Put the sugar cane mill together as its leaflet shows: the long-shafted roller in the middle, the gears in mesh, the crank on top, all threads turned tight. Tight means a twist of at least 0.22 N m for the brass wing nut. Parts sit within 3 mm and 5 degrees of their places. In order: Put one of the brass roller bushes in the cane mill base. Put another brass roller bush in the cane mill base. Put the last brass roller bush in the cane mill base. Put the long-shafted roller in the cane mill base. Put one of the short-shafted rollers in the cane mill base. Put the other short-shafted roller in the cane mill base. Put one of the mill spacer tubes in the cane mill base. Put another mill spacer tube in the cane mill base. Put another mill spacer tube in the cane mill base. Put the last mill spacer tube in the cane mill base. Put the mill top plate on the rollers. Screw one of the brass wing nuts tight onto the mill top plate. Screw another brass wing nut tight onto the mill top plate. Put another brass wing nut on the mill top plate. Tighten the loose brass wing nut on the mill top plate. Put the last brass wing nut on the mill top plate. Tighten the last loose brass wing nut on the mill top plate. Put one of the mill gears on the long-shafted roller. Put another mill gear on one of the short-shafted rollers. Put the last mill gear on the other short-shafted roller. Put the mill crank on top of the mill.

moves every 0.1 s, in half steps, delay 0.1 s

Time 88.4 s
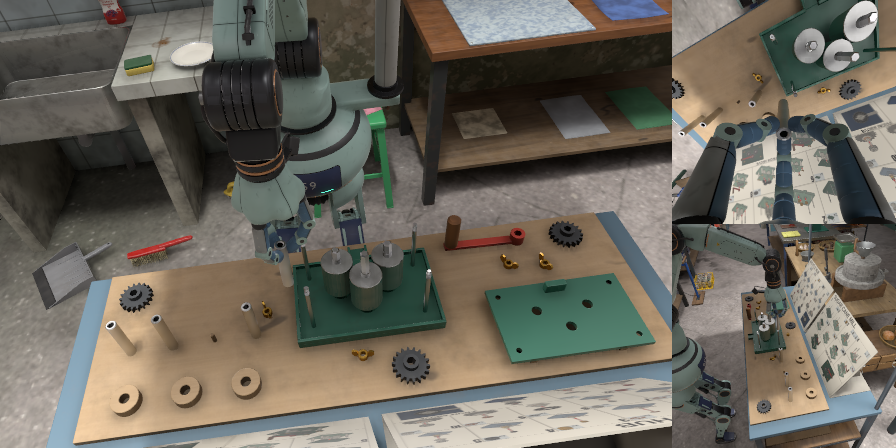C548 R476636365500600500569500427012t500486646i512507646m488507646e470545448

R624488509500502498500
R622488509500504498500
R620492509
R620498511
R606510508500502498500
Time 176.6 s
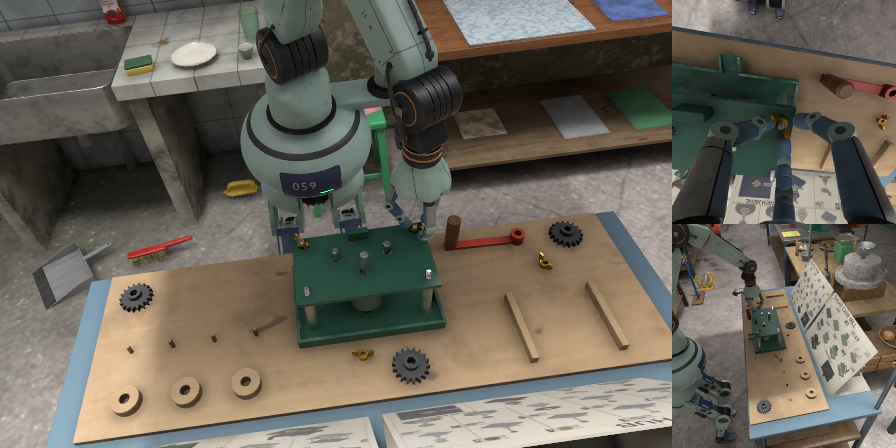C548 R522662396500600500597500475022t500481647i516509647m483510647e485544452

R496506504t500510496i488494494m513493494
R496504504
R496502504i493496497m509496497
R496502504500506500500t500504498i496495497m505500498
R496502502500530500500t500502500i498495499m502501500
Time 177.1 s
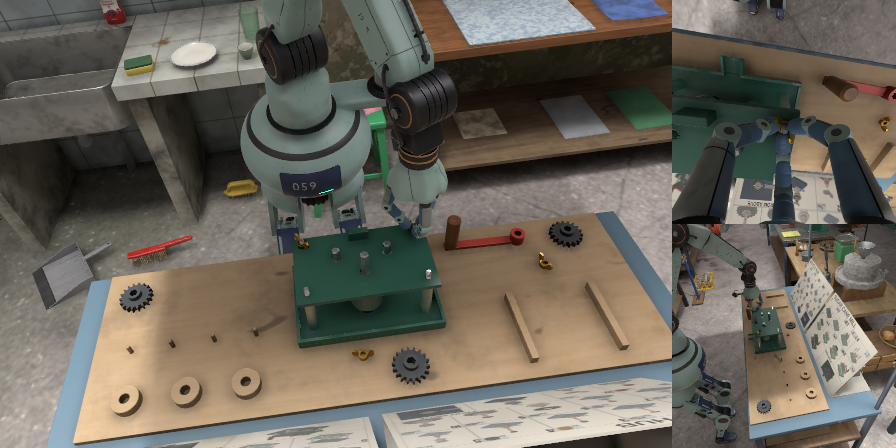C548 R521663396500600500596500473010t500486645i510508644m489506645e484544453

R498502502500558500500i498497499m503499499
R498502502500570500500
R500502502502572500500
R500502502502572500500t500501499
R500502502500574500500t500500499i498497499m501499499
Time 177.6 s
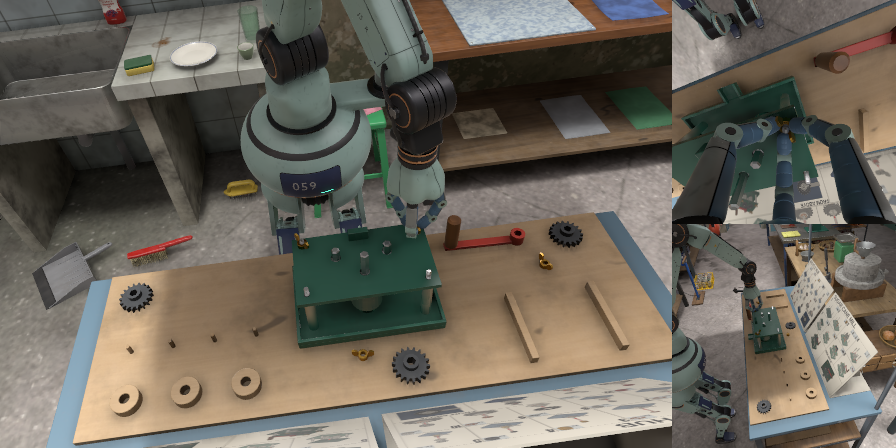C548 R521663396500600500564500423011t500486645i512509645m489507645e484544453

R500502502500572500500i499498500m499500500
R500502502500572500500
R502502500500572500500t500502499i496497498m501499499
R502502500500572500500m502498499
R504502500500572498500i494497497
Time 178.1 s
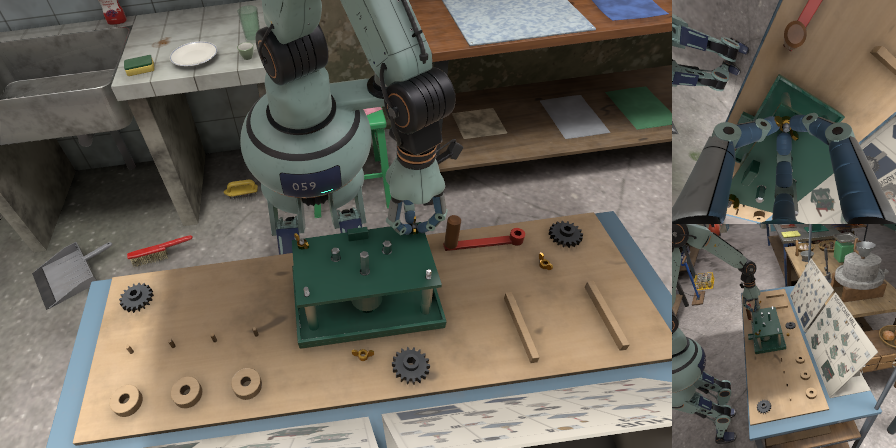C548 R520663397500600500502500400012t500486645i515507646m490506644e484544453

R504502500500574498500
R504502498500574500500m501500500
R504502496500572500500i493498498
R506502496500574500500
R506502494500572500500
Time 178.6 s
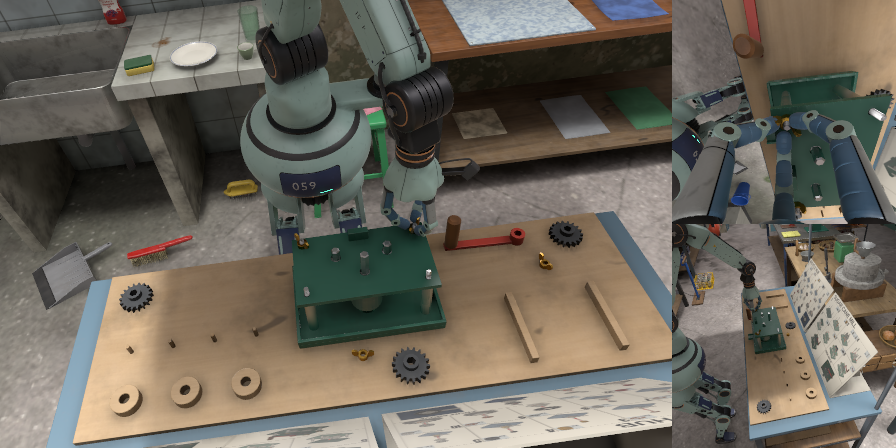C548 R520663397500600500440500420013t500485645i518505646m491505644e484544453

R506502492500554500500
R502502498500492500500
hold
hold
hold
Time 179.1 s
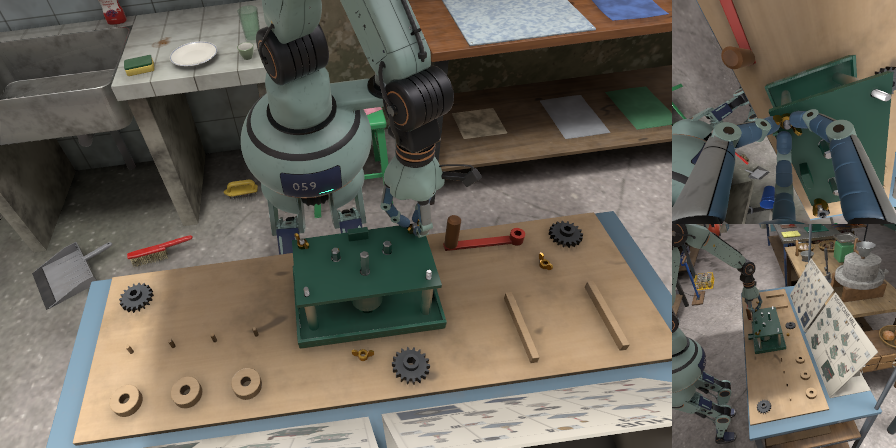C548 R520663397500600500433500426013t500485645i518505646m491505644e484544454

hold
R500502498502494500500i491498497
R500500498502488500500t500501500i493500498m498501501
R500500500500486502500t500497501i497502500m494503502
R500498500500486502500t500494501i500504500m491505502
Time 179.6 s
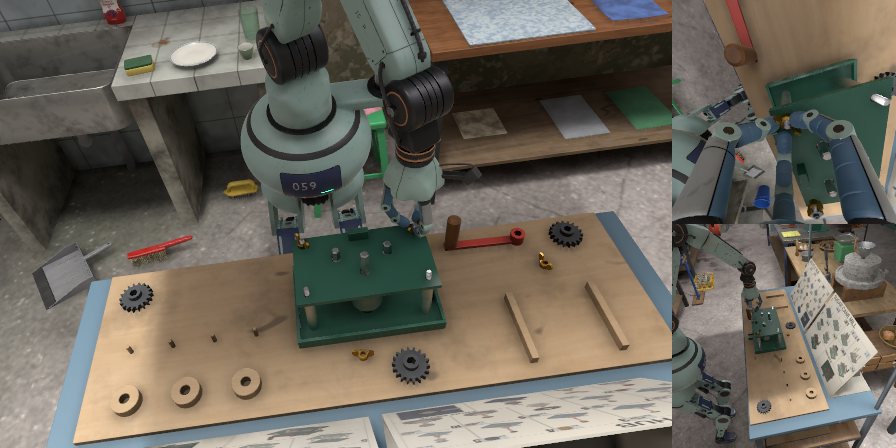C548 R520663397499600500439500421015t500485646i518506646m490506644e484544453

Rt500494501i501504500m492504502
R500496500t500494501i500505500
R502480500500498500500
R502466500t500499500
R506470500500496500500t500501500i500500501
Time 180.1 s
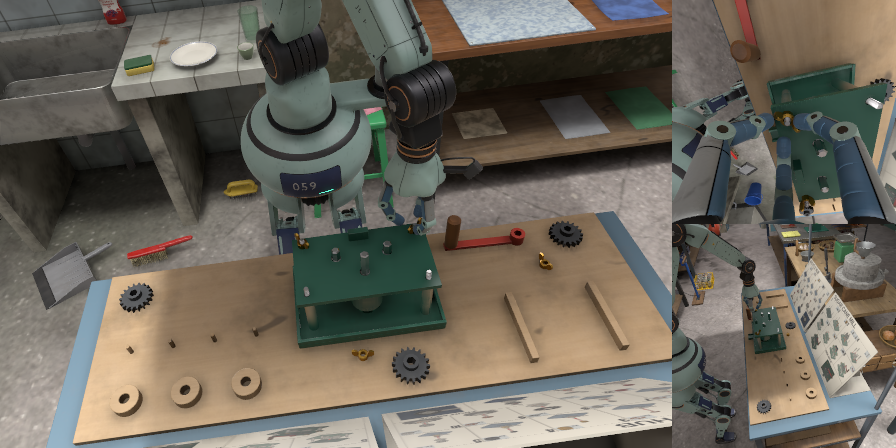C548 R520658397499600500443499418027t500478647i518511646m482510646e483543455

R514482499500492500500i500499500
R528488500500482500500
R546488501502470500500
R570496498502454500500
R594510497500438500500t500496500i504502500m496503500
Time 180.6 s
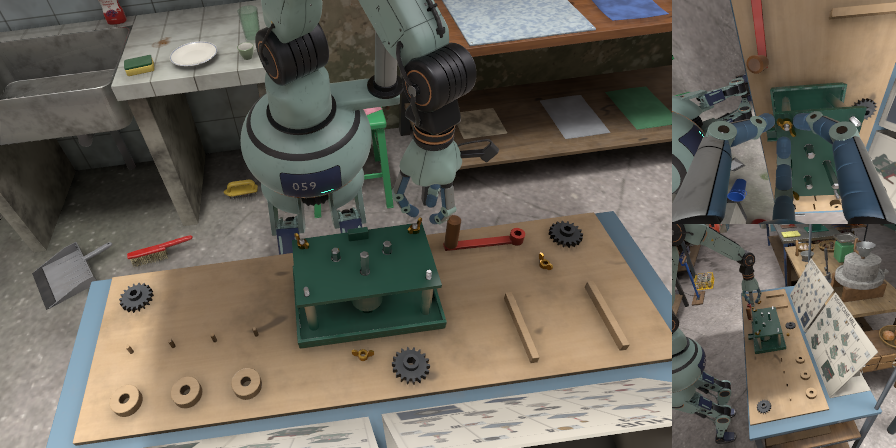C548 R531655397499600500464500407025t500479647i518510646m482510646e487544454

R604532498500432500500
R606552500500430498500
R602564498500432498500
R600568498500432498500
R600568498498434498500
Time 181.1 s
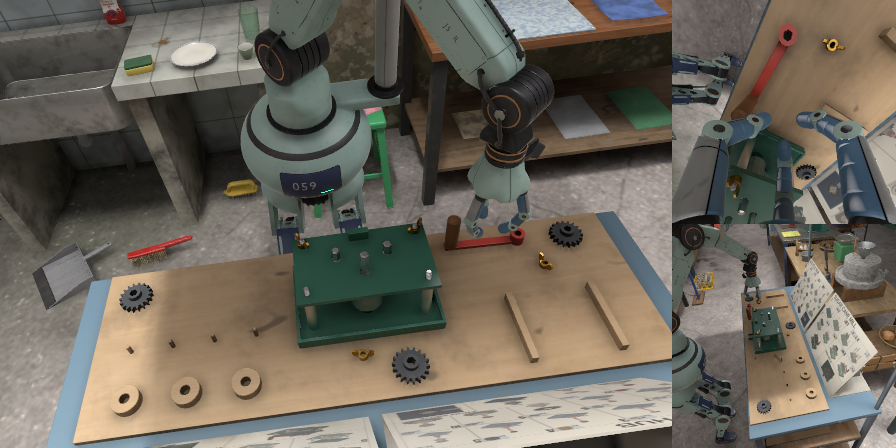C548 R559668397498600501527501404034t500475647i522512647m478513646e506557444

R600566498498434498500
R594558499500438498500
R584550499500444498500
R560536499498460498500
R540524500498474498500
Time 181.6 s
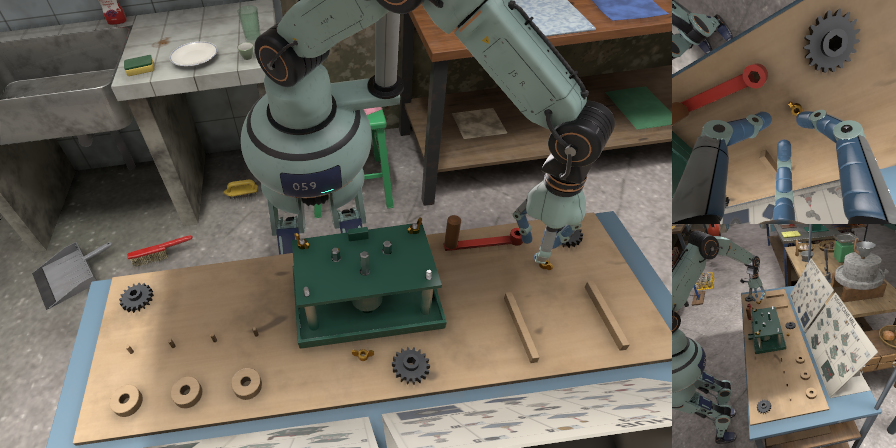C548 R582683396498600500573501431034t500475647i522513647m478513646e523574440

R518510499500486498500
hold
hold
hold
hold
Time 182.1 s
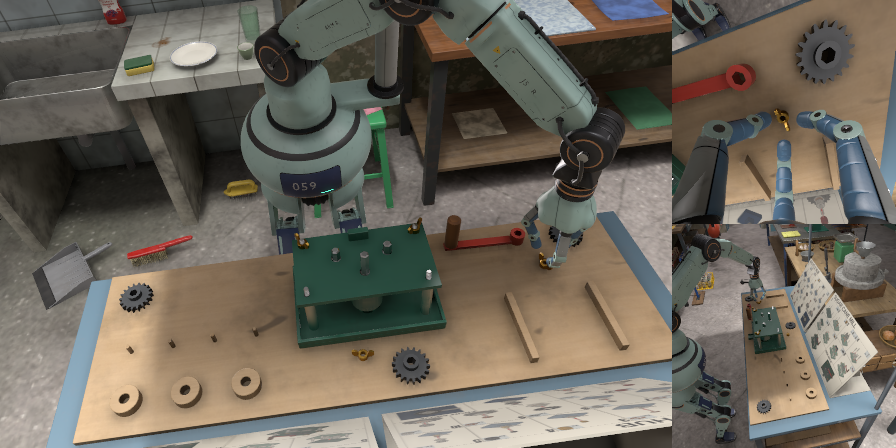C548 R585684396499600500577501436034t500475647i522513647m478513646e524576439

R498518496
R496536494500498500500
R498540496
R500536498
R500520500
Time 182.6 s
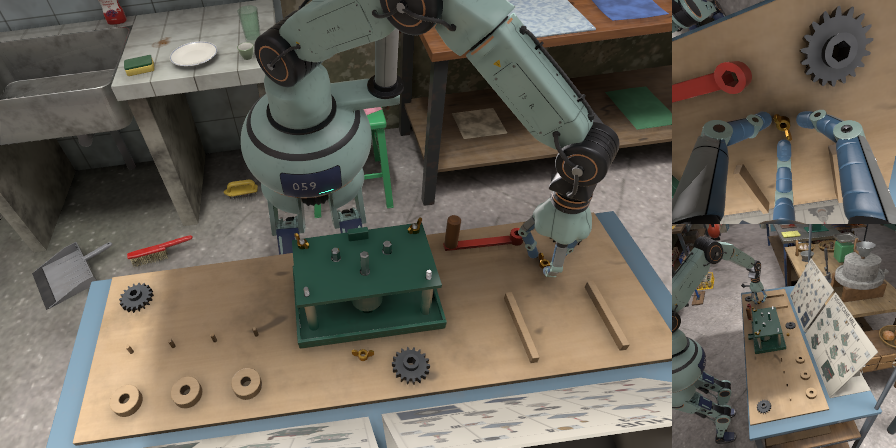C548 R584692395499600500577501437034t500475647i522513647m478513646e526580437

R498508500
Rt500505500i496498500m504498500
hold
Rt500505500
Rt500505500i496498500m504498500
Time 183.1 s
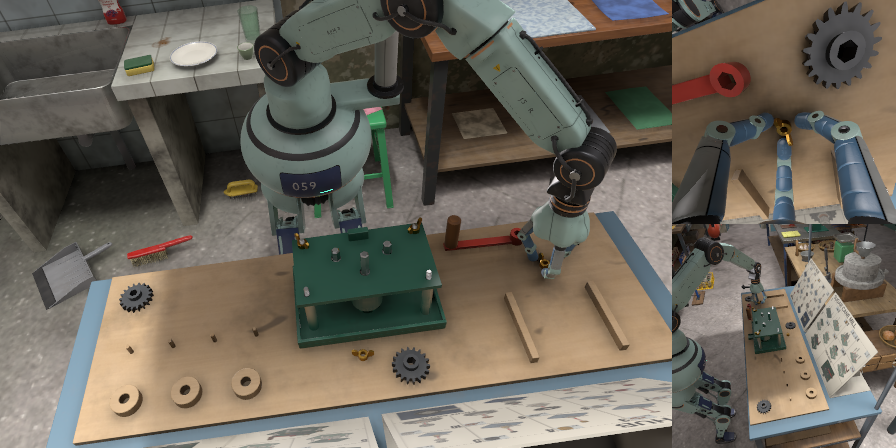C548 R584692396499600500577501436027t500479647i519511646m481511646e526580437

Rt500505500i496498500m504498500
R502504498t500505500i496498500m504497500
Rt500505500i496497500m504497500
Rt500505500i496497500m504497500
Rt500505500i501500500m504498500
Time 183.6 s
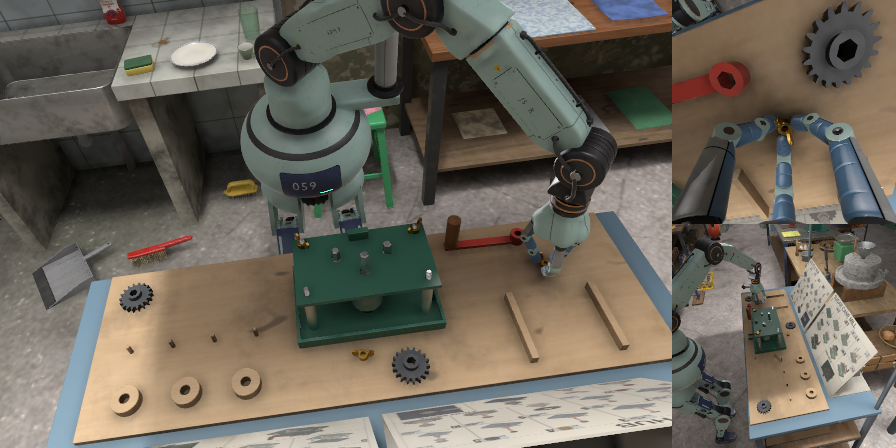C548 R584692395499600500577501436017t500484647i515509647m486508647e526580437

Rt500500499i501500500m505498500
Rm505497499
Rt500505498i493496497m504498498
Rt500509497i488495495m507497496
Rt500512496i485493493m510495494
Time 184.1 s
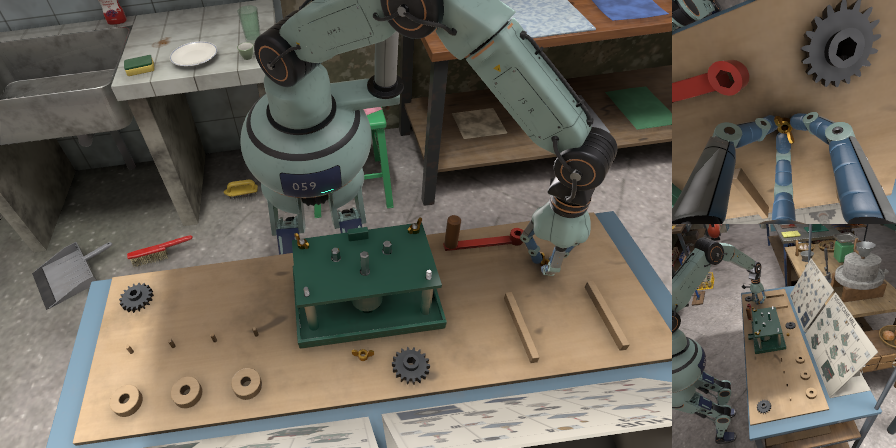C548 R584692395499600500577500436014t500486647i515508647m488506647e526580437

Rt500510496i487493494
Ri488492494
Ri489492494m511494494
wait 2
R498494500
R496484498
R490480495
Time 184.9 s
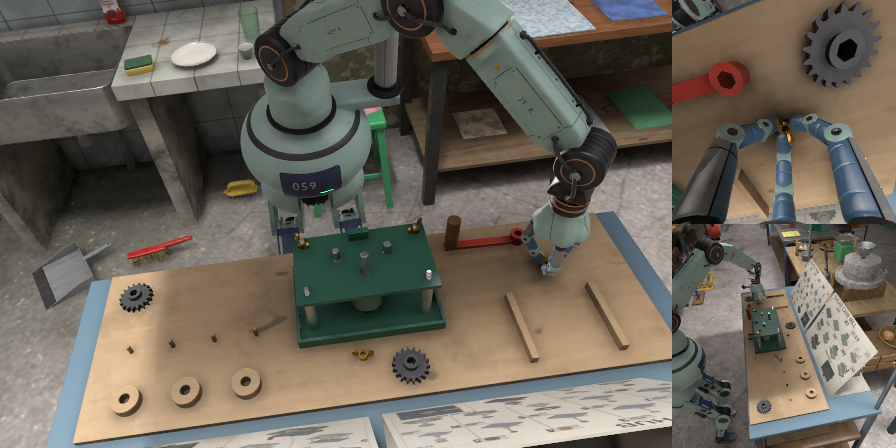C548 R584692395499600500577501437013t500487647i514508647m488507646e525579437

R480482493
R463476484
R445466477
R428452470500502500500
R414444463
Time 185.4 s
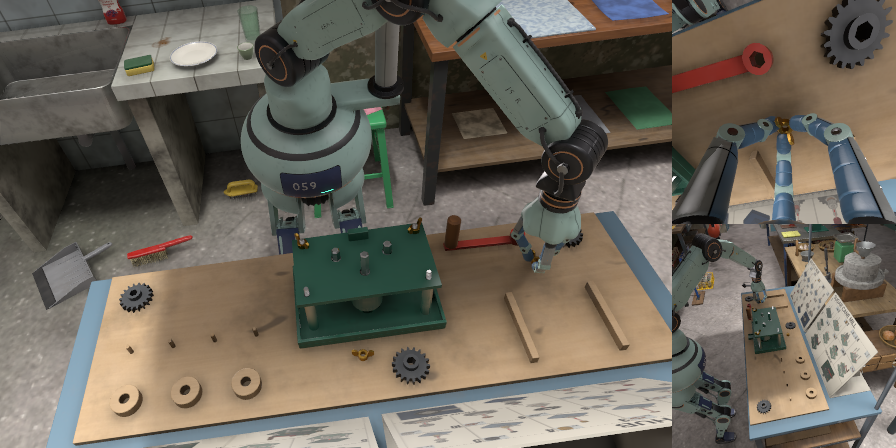C548 R574684391500600500577500436013t500486647i514508647m488507646e517570437

R408440461500502502500
R410438461500502502500
R408436461
R408436461500502502500
R408438461
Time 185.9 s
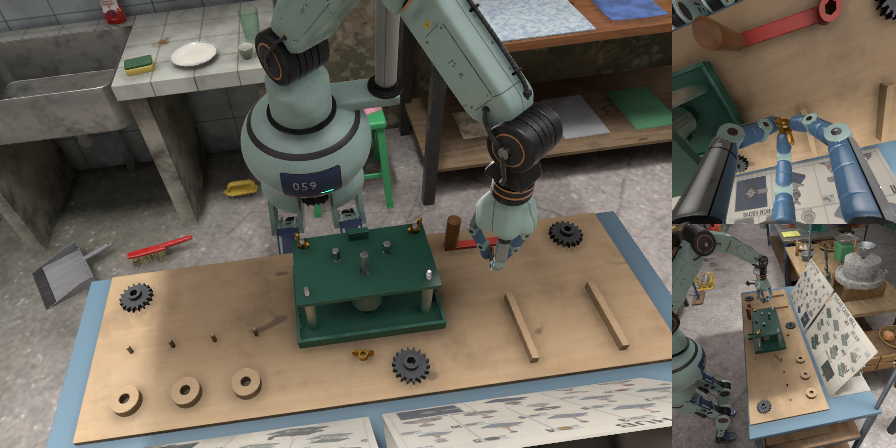C548 R549667381500600500576500435013t500487647i514508647m488507646e500558438

R410442461500502502500
R418456465
R430472468500502500500
R449492477
R469504486
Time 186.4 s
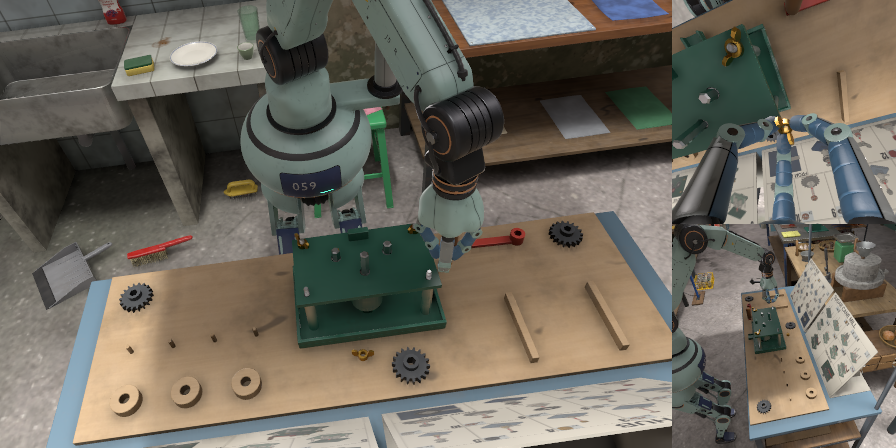C548 R527656371500600500575500434013t500487647i514508647m488507646e489553440

R486508493500500502500
hold
R500500500
hold
hold
hold
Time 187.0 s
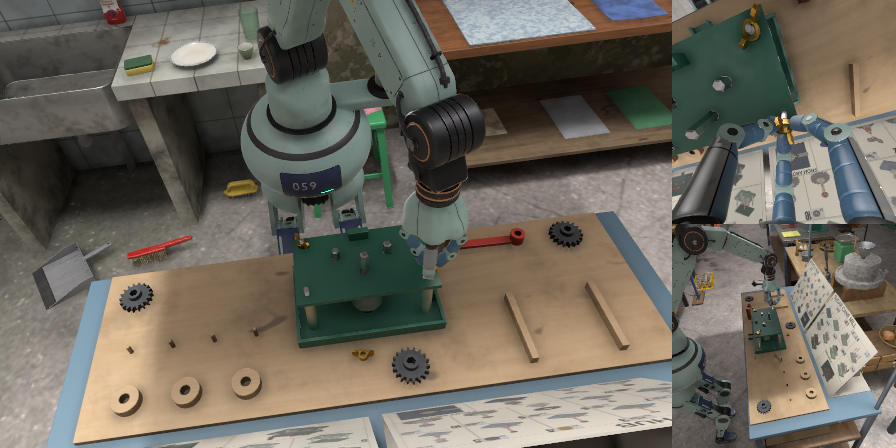C548 R525657370499600500575500434013t500487647i514508647m488507646e489553439

hold
R500502502
R500506502
R498508500
R498510500
R498510502
R500510502
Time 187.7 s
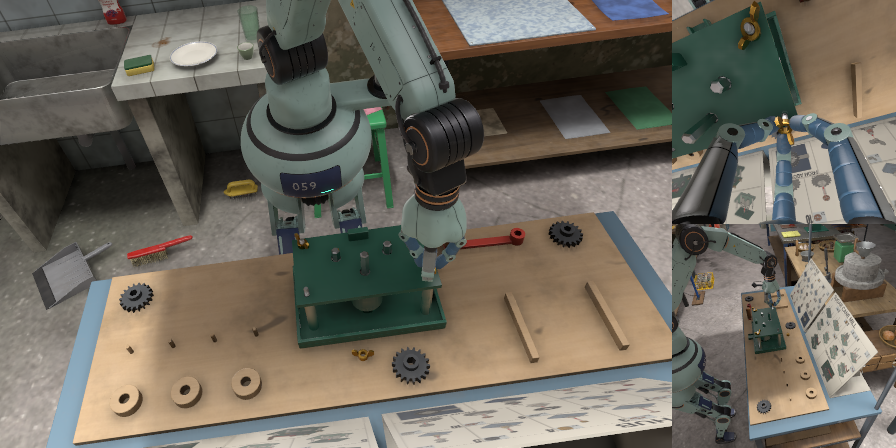C548 R524659370499600500575500434013t500486647i514508647m488507646e489554438

R500510500
R500510498
R500510500
R500510500
R500508500
